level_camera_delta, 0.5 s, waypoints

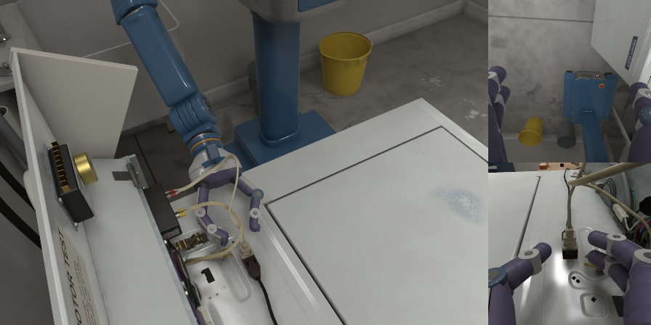R -61 586 399, 34 31 -89, -93 -4 -36, 38, tips 0 -28 145, 12 27 147, -12 27 147. L 583 428 742, 0 100 0, -90 0 -44, 126, tips 0 75 145, 12 -74 147, -12 -74 147. Camera 628, -6 73 68, 100 9 0

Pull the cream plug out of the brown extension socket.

R509509478497495506501t500500500i500500500m500500500 L501500500
